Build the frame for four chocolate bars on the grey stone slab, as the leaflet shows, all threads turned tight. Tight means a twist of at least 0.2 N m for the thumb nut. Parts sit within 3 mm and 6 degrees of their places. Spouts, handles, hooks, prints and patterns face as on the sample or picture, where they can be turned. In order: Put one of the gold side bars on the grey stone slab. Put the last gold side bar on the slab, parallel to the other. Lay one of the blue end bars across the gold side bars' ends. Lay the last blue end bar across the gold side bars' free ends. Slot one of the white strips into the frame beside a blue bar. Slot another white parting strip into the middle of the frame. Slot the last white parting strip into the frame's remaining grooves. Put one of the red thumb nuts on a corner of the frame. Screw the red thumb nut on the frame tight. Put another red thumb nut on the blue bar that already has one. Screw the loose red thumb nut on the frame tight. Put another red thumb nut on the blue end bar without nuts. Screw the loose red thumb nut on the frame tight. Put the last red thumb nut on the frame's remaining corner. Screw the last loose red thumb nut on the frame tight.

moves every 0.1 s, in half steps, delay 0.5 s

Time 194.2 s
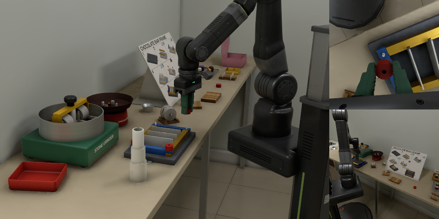C519 R522635634500600500441500420025e584507644

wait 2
R501506502
R501514502
R501524502
R500532500
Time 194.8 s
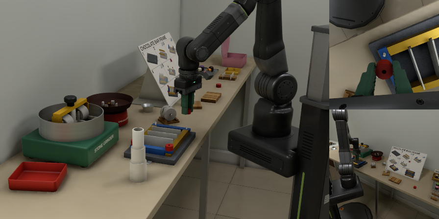C519 R523635635500600500440500420025e584507644

R500532500
R501530502
R501526502
R501522502500492500500
R501516502501454502500
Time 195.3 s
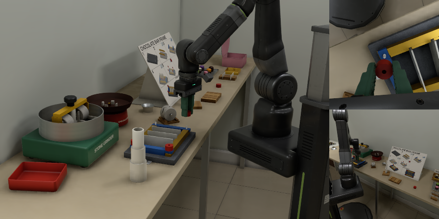C519 R523639635500600500440500420025e580509642

R501512502499412503500
R501508502498394501500
R501506502500398500500
R501508502500436500500
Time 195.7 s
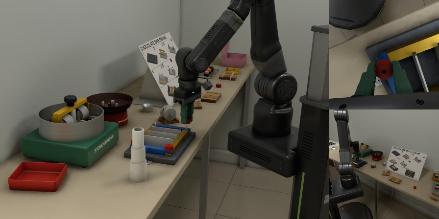C519 R522645635500600500441500419025e574510639

R501508502500476500500
hold
hold
R501500502500548500500
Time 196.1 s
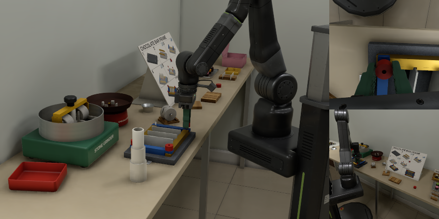C519 R522648635500600500500500400025e572511638

R501500502500594500500
R501500502500610500500
R501500502500610500500
R501500502500612500500
